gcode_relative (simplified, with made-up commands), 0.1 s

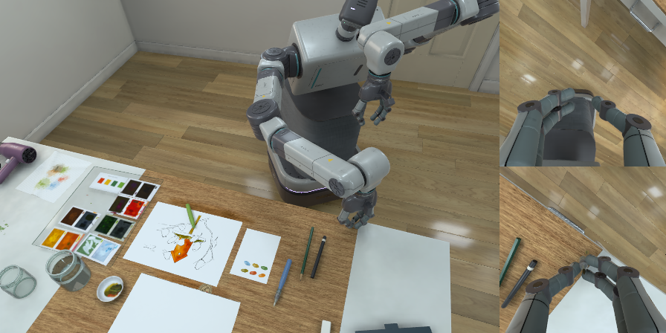R 823 -221 36, 0 0 -100, -9 100 0, 2, tips 0 -11 146, 12 12 147, -12 6 145. L 560 -66 160, 0 0 -100, 0 -100 0, 24, tips 0 21 145, 12 -20 147, -12 -20 147. Camera 1287 -560 873, -67 10 -74, 23 97 -8

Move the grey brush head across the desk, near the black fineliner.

T1 G91 G1 X-0.1 Y-0.2 Z-0.5 A0.0 B0.0 C0.0 S0.0
T2 G91 G1 X0.0 Y0.0 Z0.0 A0.0 B0.0 C0.0 S25.0
